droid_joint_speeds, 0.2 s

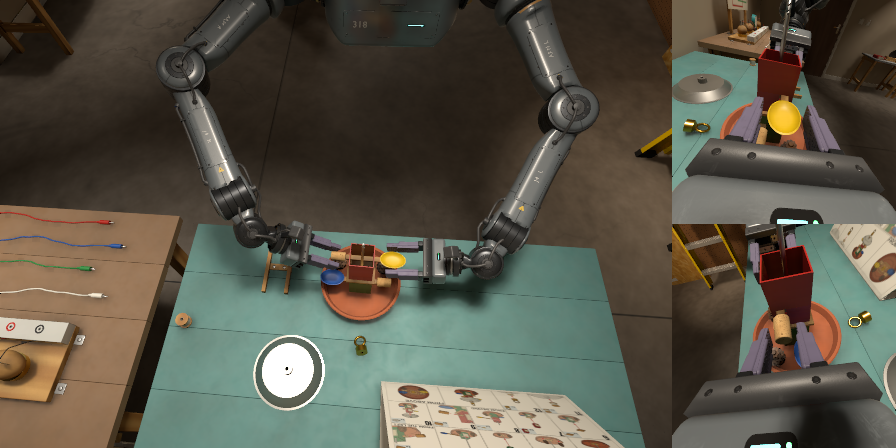R joints 79 40 -107 73 -21 43 -126, 590 -109 134, 3 86 -51, 100 -3 0, 36. L joints 67 29 -100 59 -1 57 -119, 594 29 139, -3 -98 -17, -100 3 0, 56. Torso joints 439. Base. Camera 966 -51 995, -47 -6 -88, -7 100 -3

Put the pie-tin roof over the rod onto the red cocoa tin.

[0.00, 0.00, 0.00, 0.00, 0.00, 0.00, 0.00, 0.62, 0.00, 0.00, 0.00, 0.00, 0.00, 0.00, 0.00, 0.40, 0.000, 0.000, 0.000, 0.00]
